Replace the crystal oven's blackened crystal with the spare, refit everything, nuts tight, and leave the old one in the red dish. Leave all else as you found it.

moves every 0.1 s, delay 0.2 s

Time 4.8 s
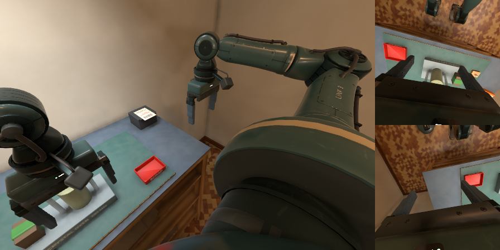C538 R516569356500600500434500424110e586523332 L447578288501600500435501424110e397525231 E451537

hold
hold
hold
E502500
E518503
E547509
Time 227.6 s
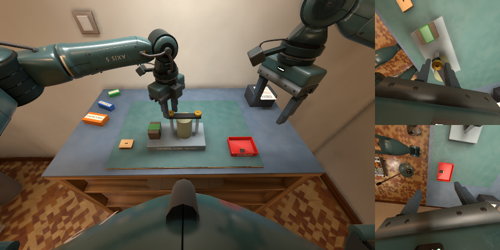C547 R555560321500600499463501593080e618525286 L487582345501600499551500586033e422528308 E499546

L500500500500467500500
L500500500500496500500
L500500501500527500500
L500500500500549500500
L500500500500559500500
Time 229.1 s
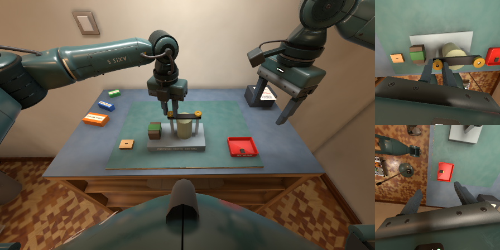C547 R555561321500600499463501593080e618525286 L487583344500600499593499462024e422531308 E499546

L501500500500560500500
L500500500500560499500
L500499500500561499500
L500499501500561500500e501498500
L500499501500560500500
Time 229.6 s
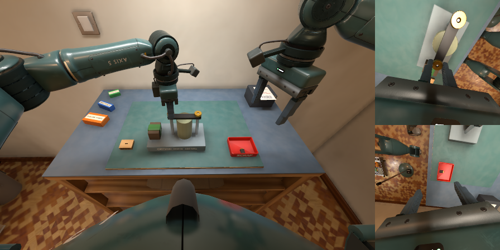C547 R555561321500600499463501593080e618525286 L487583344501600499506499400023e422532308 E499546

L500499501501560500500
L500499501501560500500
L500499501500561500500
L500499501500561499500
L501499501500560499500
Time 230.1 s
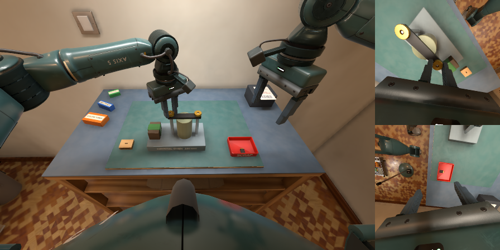C547 R555560321500600499463501593080e618525286 L487582344501600499413500451023e422532308 E499546

L501499501501560499500
L501499501501560499500
L501499501500557499500
L501499501500536500500
L501499501500513500500
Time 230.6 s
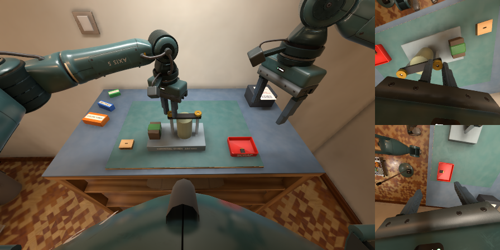C547 R555560321500600499463501593080e619525286 L487582344501600499418501557023e422534309 E499546

hold
hold
L501499501501497499510
L501499501501491499500
L500500500500473500500
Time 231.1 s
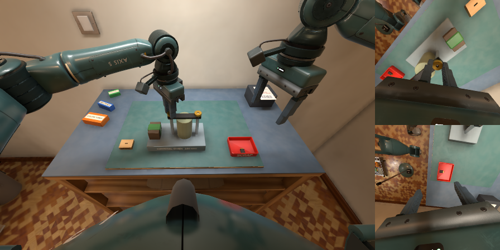C547 R555560321500600499463501593080e619525286 L487582344500600499440501580023e422534309 E499546

L500500500499454500500
L500500500499445500500e500496500
L500500500500444500500
L500500499500444500500
L500501499499443500500
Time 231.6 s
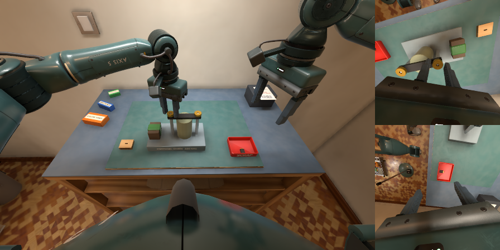C547 R555561321500600499463501593080e619525286 L487583345501600499406501533033e422534308 E499546

L500500500499444500500
L500500500500444500500
L500500500500444501500
L500500500500444500500
L500500500500443500500e501495500
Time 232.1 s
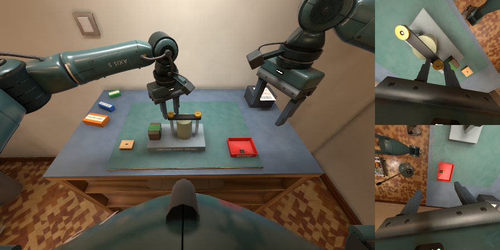C547 R555562321500600499463501593080e619525286 L488583344501600499424500435033e422534308 E499546

L500500500500443500500
L500499500500444500500
L500499500500450500467
L500500500500477500500
L500501500500509500500
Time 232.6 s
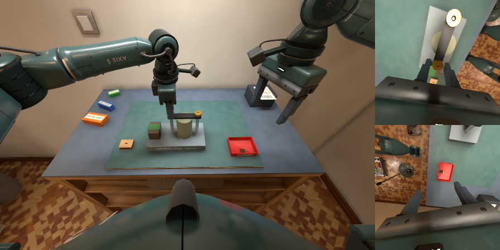C547 R555560321500600499463500593080e618525286 L488582344501600499518499402033e422531308 E499546

L500500500500536500500
L500500500500553500500
L500500500500559500500
L500500500500560500500
L500500501500560500500
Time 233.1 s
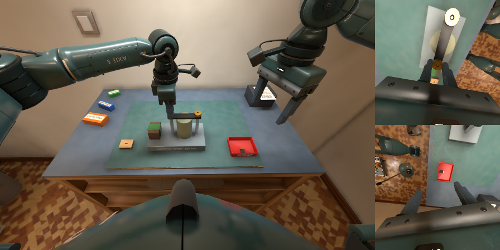C547 R555560321500600499463501593080e618525286 L487582344501600499494499400025e422531308 E499546

L500500501500561500500
L500500501500561499500
L500500501500561499500
L501500501500560500500
L501500501501556500500
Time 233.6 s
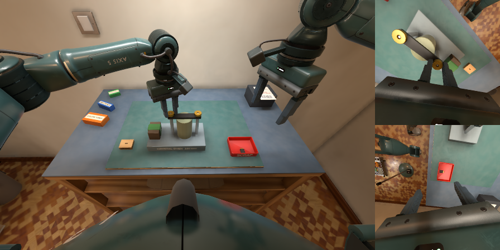C547 R555560321500600499463500593080e618525286 L487582344501600499407500462025e422533309 E499546

L501500501501537499500
hold
L500500499500503500500
hold
L500500499499502500500
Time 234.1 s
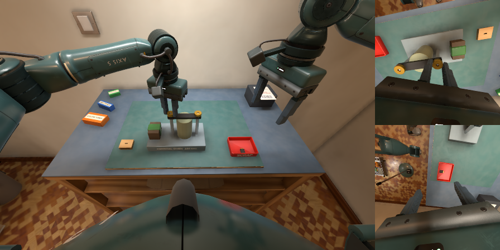C547 R555560321500600499463501593080e618525286 L487582345501600500407501537024e422533308 E499546

L500500499499514500500
L500500500500525500500
L501500500500520500500
hold
hold
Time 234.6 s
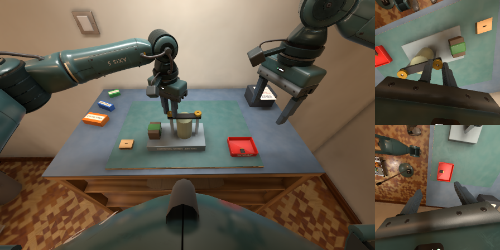C547 R555560321500600499463501593080e618525286 L487582344501600499416501554024e422534309 E499546

L500500500
L500500500500501500512
hold
hold
hold
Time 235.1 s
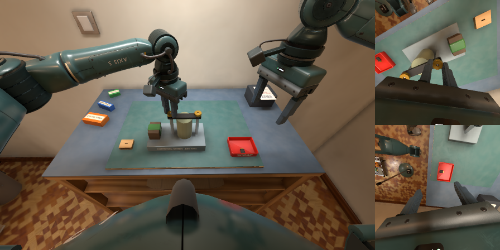C547 R555560321500600499463501593080e618525286 L487582344501600499420501559028e422534309 E499546

L500499500
L500491500
L499481499
L492472496
L484468492500500500540e485480493
L473474485500499500540e473484488
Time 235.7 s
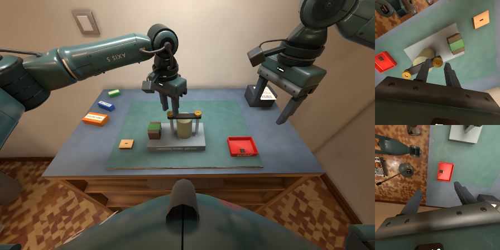C547 R555560321500600499463501593080e618525286 L487578344501600499420501560035e422532308 E499546

L464482481500499500540e464495484
L459489479500500500533e460500480
L458491478
L459490477
L459490477499499500500
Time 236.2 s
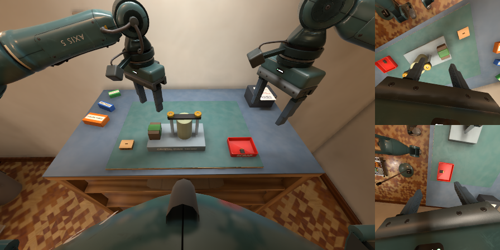C547 R555561321500600499463501593080e619525286 L472567336501600500420501559065e407527301 E499546

L460491479
L463491481
L471493484
L479495488
L489498494
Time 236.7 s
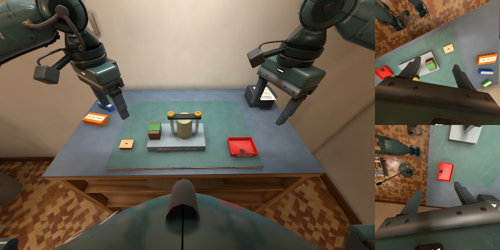C547 R555561321500600499463501593080e619525286 L451562325501600500419501559080e389527287 E499546

hold
L500500500
hold
hold
hold
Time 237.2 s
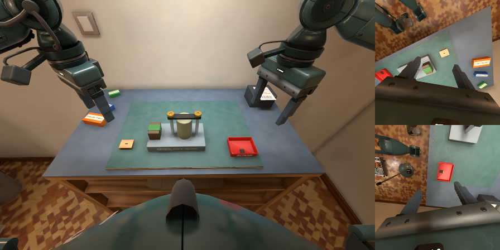C547 R555561321500600499463501593080e618525286 L445560321501600499419501559080e385528282 E499546

hold
hold
hold
hold
hold
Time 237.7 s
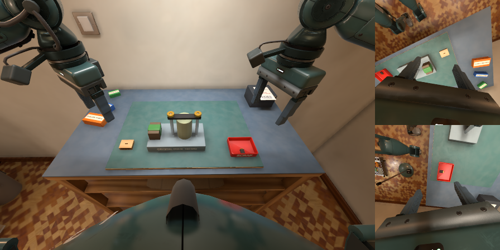C547 R555561321500600499463501593080e618525286 L445560321501600499419501559080e385527282 E499546

done
